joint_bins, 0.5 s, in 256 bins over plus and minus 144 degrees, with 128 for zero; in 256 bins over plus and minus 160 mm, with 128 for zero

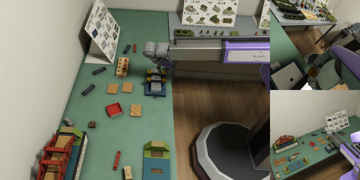R joints 7 80 220 -18 -112 149, 636 -142 79, 0 0 -100, -93 -36 0, 18, tips 14 30 122, 24 63 123, 6 63 122, -8 29 64, -17 31 56. Torso joints 702. Base. Camera 758 807 975, 3 -66 -75, -100 -7 2

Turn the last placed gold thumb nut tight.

126 128 103 120 136 111 65 127 121 129 129 133 129 128 132 128 129 128 129 128 128 127 128 128 128 128
